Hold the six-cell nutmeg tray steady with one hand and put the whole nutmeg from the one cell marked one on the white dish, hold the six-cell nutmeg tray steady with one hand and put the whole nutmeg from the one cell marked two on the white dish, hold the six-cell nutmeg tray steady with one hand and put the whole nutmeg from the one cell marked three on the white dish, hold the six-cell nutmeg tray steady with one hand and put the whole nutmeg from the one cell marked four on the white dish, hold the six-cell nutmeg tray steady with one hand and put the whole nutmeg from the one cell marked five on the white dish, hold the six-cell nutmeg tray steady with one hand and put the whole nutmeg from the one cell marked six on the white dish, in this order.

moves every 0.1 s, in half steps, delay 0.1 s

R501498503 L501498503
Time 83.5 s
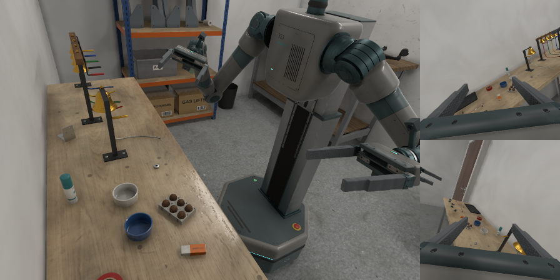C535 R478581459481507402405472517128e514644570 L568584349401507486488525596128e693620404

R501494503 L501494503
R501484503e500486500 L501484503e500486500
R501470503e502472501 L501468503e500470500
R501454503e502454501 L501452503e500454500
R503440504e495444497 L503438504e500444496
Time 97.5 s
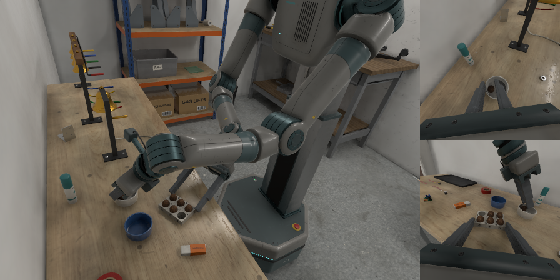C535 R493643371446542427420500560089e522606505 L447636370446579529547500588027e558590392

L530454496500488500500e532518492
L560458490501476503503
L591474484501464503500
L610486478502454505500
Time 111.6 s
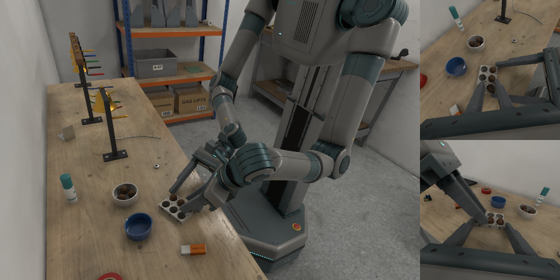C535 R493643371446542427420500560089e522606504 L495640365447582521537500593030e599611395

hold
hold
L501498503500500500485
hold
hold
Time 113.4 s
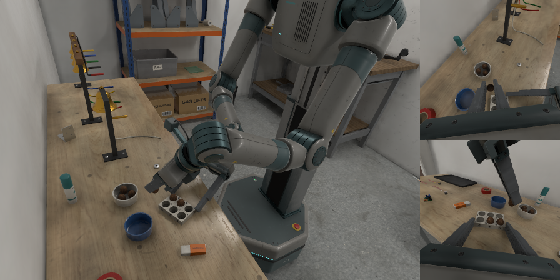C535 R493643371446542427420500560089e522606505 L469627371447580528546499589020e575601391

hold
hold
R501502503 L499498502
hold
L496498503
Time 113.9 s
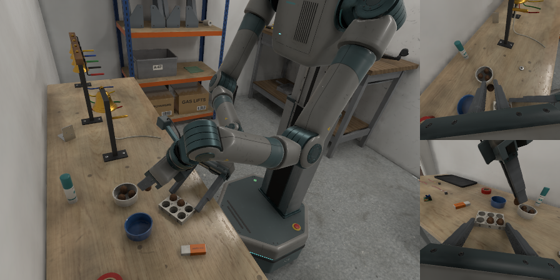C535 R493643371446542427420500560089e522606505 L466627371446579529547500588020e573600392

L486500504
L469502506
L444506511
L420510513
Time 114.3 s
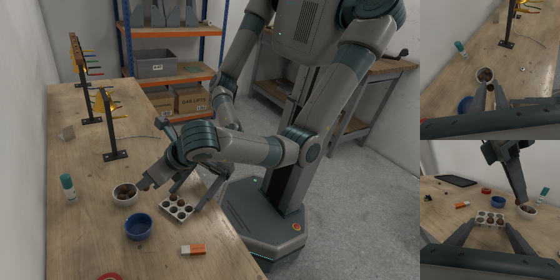C535 R493643371446542427420500560089e522606505 L464627372446579529547500588020e571599392

L405514516
L402518517
L427528513
L454538509
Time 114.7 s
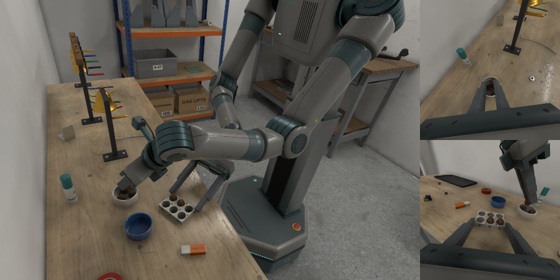C535 R493643371446542427420500560089e523606504 L449630373446579529547499588020e560592393

L482536504
L494524503499498502510
L499512502498498499507
hold
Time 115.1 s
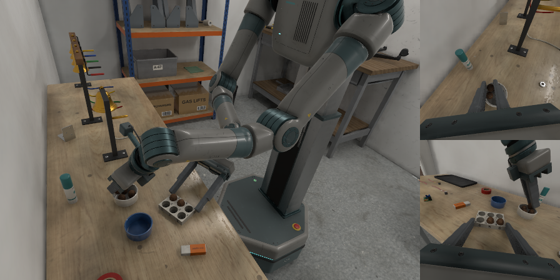C535 R493643371446542427420500560089e523606504 L444636374446579529547500588022e555589395

hold
L502498501500500500500
hold
hold
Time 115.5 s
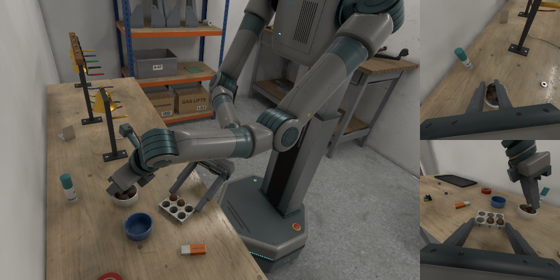C535 R493643371446542427420500560089e523606504 L443636374446580528546500589027e555589395

hold
hold
L501480503
L508464502
L535454499498498499500
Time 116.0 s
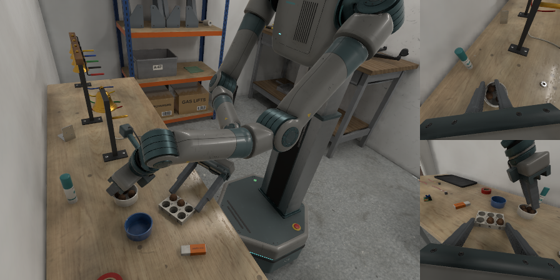C535 R493643371446542427420500560089e523606504 L444636374446579529546500589027e555589395

L571458495498496499503e557538488
L609474491499494497500
L633488490499492497500
L645498488499490497500
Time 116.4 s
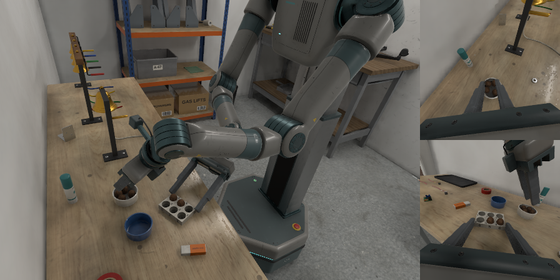C535 R493643371446542427420500560089e523606504 L452629373446580526545500590030e563594394

L647502489499490497500
L640504490500492496500
L626506491500494496500
L595516493500496496500
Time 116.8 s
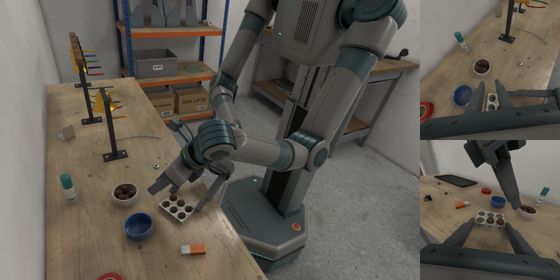C535 R493643371446542427420500560089e523606504 L476629371446581522539501592030e582605394

L564528496
L534538500501498498500
L515544501
L508544502
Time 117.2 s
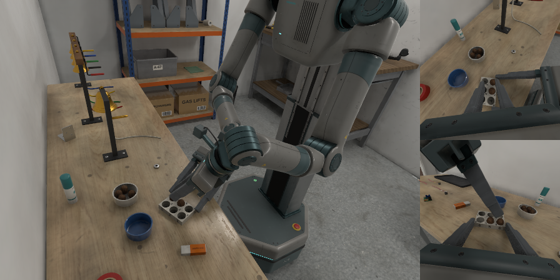C535 R493643371446542427420500560089e522606504 L488633370446582521537500593030e593610395

L504538502
L502526501
L501512503
hold
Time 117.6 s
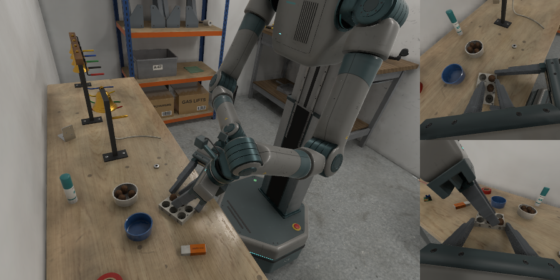C535 R493643371446542427420500560089e523606504 L489640370447582522537500593030e595611397

hold
L501500503498500499485
hold
hold
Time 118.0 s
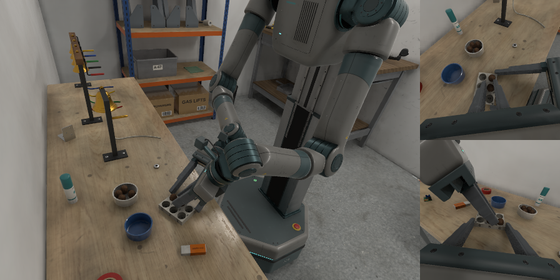C535 R493643371446542427420500560089e523606504 L489640370447582521537500593020e595611397

L501500503500500500500
L501492503500500500492e500496491
L501478503
L496456503500502500500
L489434503500504500500
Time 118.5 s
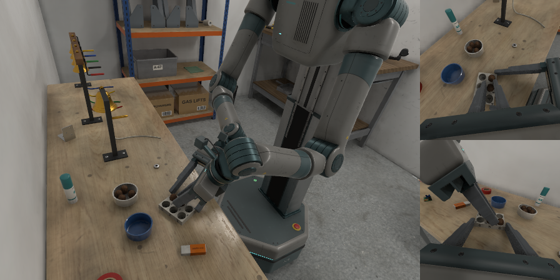C535 R493643371446542427420500560089e523606504 L489640370447582521537500593020e595611396

L468432505502512501500
L434446508503524504500
L410464510504534505500
L399476509503538506500
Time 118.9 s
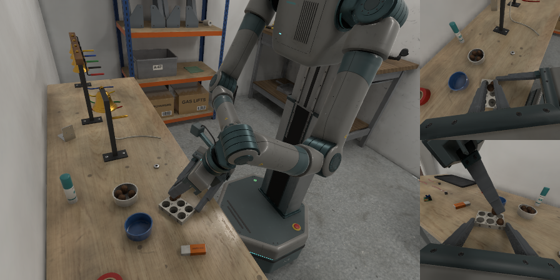C535 R493643371446542427420500560089e522606504 L485630370448582524542500591020e589607392

L413482509502532505500
L434486508500524504500
L458490507500516504500
hold
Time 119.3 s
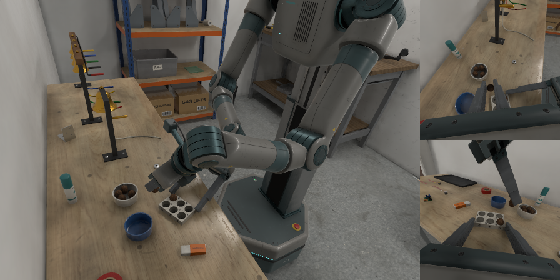C535 R493643371446542427420500560089e523606504 L470627371451580536559499581020e574597387

hold
hold
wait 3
L501500503
hold
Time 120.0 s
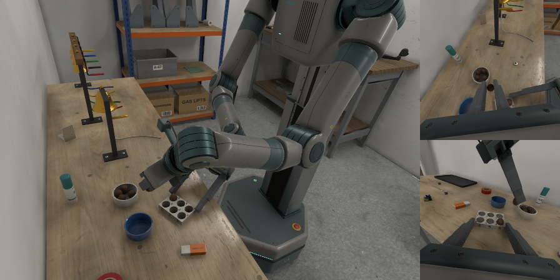C535 R493643371446542427420500560089e523606504 L467627371452579538562500579020e571596387

hold
hold
L485500503
L465504501
L436508500
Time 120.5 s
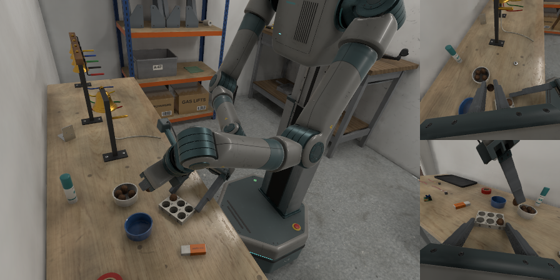C535 R493643371446542427420500560089e523606504 L467627371452579538562500579020e571595387

L420516497
L428528497498498499500
L448540499
L473538499
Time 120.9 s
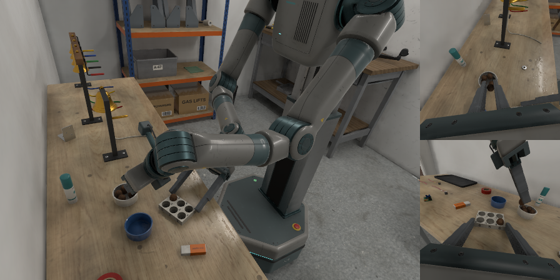C535 R493643371446542427420500560089e523606504 L455630371452579539562499578020e561589387

L488528500497500501510
L499514502497500501507
L501504503
hold
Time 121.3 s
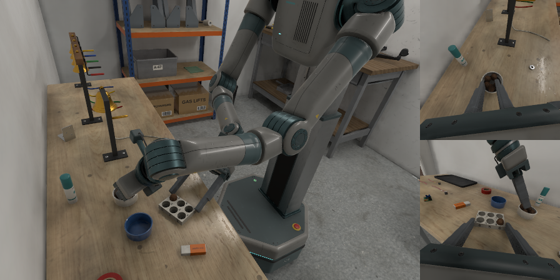C535 R493643371446542427420500560089e523606504 L452635371452579538562500579027e558587388

hold
hold
L501498503
L501496503
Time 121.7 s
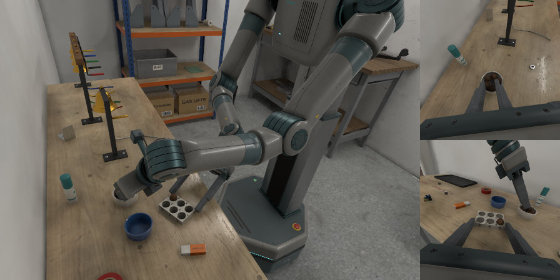C535 R493643371446542427420500560089e523606504 L452636371452579537562500579027e558587388

L501482503
L505466503
L531458506502508501500
L567460511504518502503
L605474516505530503500
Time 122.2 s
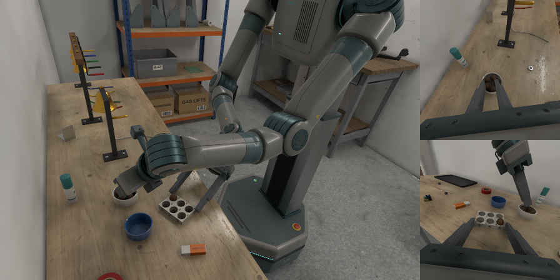C535 R493643371446542427420500560089e523606504 L453632371452579537562501578027e559587388

L628488520507538504500
L633500520507540504500e582534472
L624506520507538504500e575528475
L593516517505530503500e558518481
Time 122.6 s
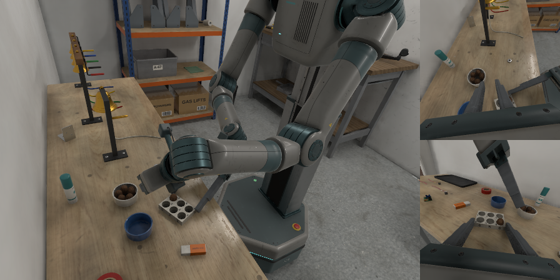C535 R493643371446542427420500560089e523606504 L471629373458577547575500566030e571594385

L563526514504520502500e536512492
L535536507
L516542504
L505542503
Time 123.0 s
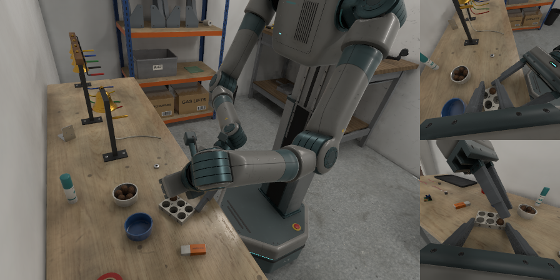C535 R493643371446542427420500560089e523606504 L483633375463576554583500556030e579597383

L503538504
L503526504
hold
L501504503500500500500
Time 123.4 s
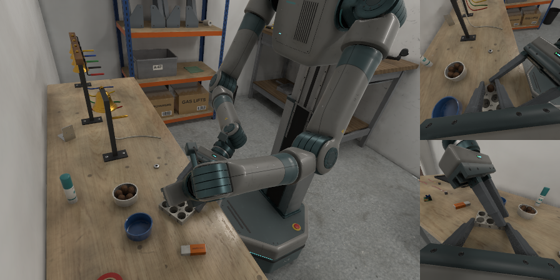C535 R493643371446542427420500560089e523606504 L484640375464576555583500555030e580598384

hold
L501500503
hold
hold
L500500500
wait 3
L500500500500500500485
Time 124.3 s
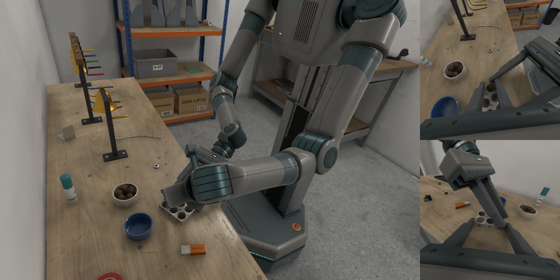C535 R493643371446542427420500560089e523606504 L484640375464575555583500555030e580598384

hold
hold
hold
L501498503
L501484503498500499492
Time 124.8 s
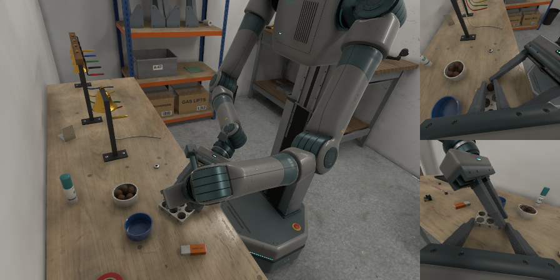C535 R493643371446542427420500560089e523606504 L484640375464575555583500555021e580598384

L501468503
L493444501498496499500
L485430499498490499500
L462436495498480499500
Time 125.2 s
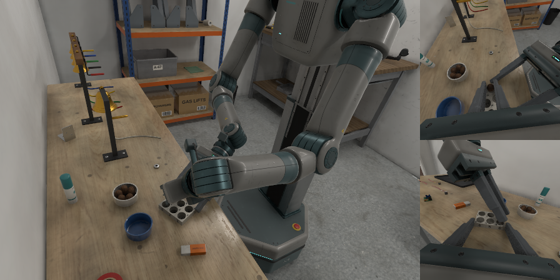C535 R493643371446542427420500560089e523606504 L483635375464576554583500556020e580597383

L440456490496468498500
L427474488496460495500
L427484488494460494500
L440488490493466496500
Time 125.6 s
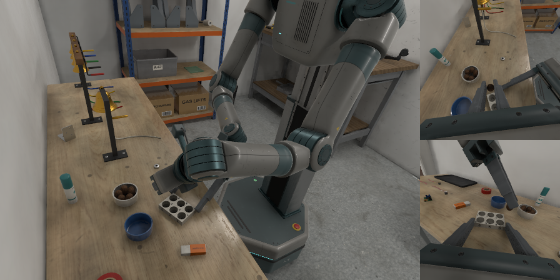C535 R493643371446542427420500560089e523606504 L474628373457578546572499569020e575596384

L455490494495474497500
L475494496
hold
hold
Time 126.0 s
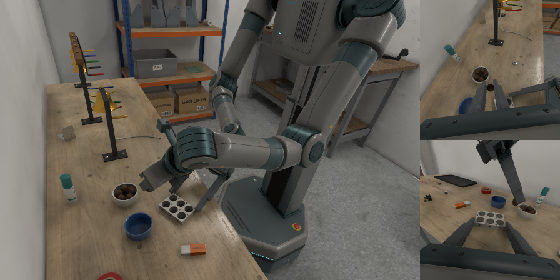C535 R493643371446542427420500560089e523606504 L467627371452579538562499579020e571595387

hold
hold
L486500508
L472502514
L446506523
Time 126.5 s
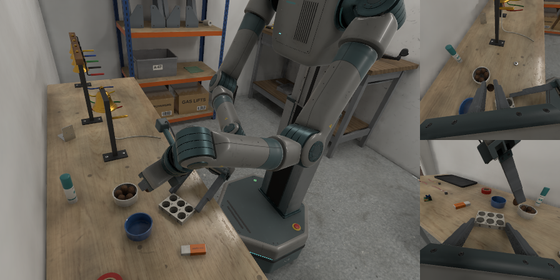C535 R493643371446542427420500560089e523606504 L466627372452579538562499579020e570595387

L431512526
L439526524
L459536516
L482536508
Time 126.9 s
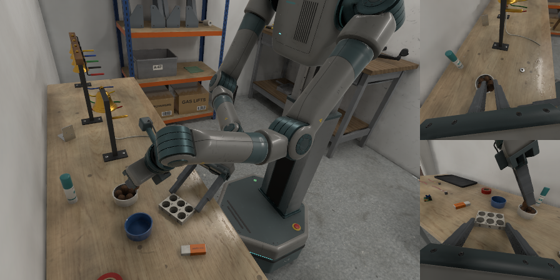C535 R493643371446542427420500560089e523606504 L456630375453579538562499579020e563591389

L494524503499498502510
L498512504499498502507
hold
L501500503
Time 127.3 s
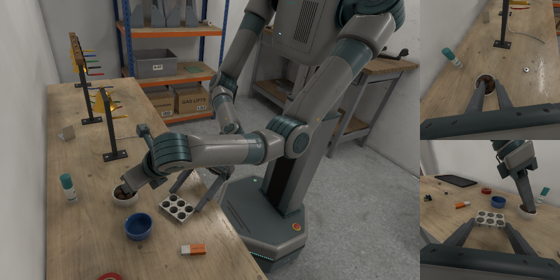C535 R493643371446542427420500560089e523606504 L454635376452579538561500579027e561591391

hold
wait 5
R501502503500500500521 L502480501
L505462498
L517438482
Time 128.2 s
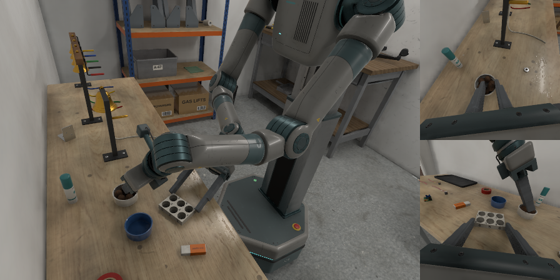C535 R493643371446542427420500560101e523606504 L454634376452579537561500579027e561591391

R503494504 L534424464500500500533
R509484512 L549422444
R517472523 L558430436500502500500
R525456534 L551446444
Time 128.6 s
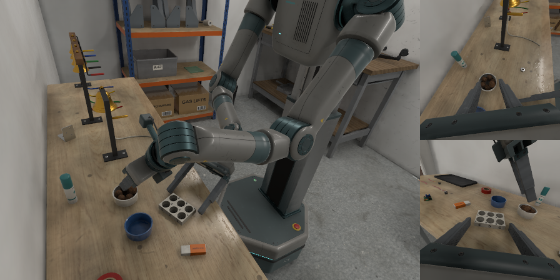C535 R493643371446542427420500560110e523606505 L459624370452579537561500579060e563590387

R530444541 L538460459
R536428551 L520476479
R541418559
R539424553
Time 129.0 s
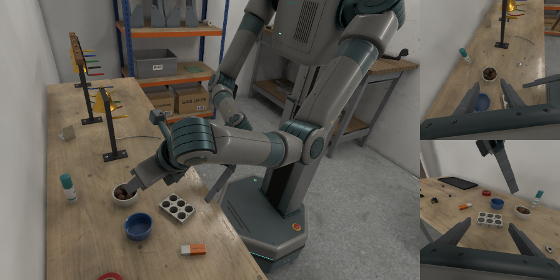C535 R498635377446542427420500560110e521608511 L465617362452579538561500579060e567588381

R530440541
R519464524
hold
hold
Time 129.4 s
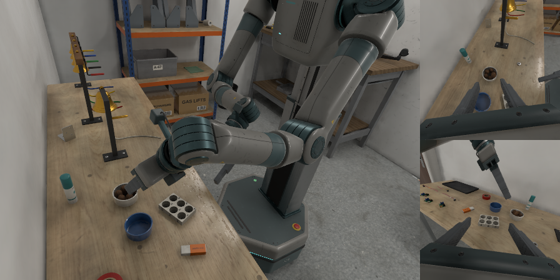C535 R503624384446542427420501560110e520609515 L466616362452579538562500579060e567588381

hold
hold
hold
hold
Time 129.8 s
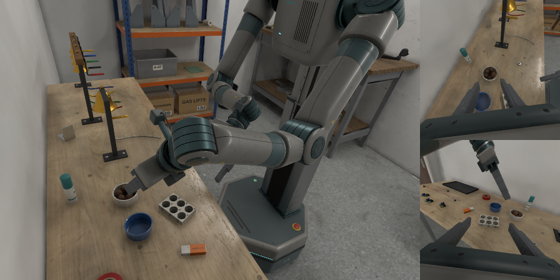C535 R503624384446542427420500560110e520609515 L466616362452579538562500579060e567588381

L502498505
hold
hold
hold
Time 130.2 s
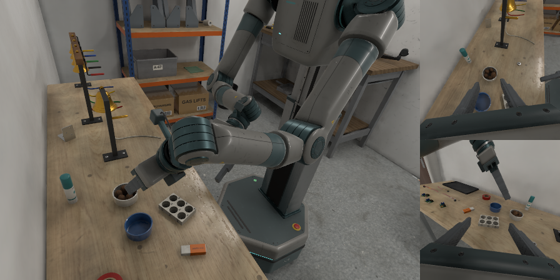C535 R503624384446542427420500560110e520609515 L466617362452579538562500579060e567588381

done
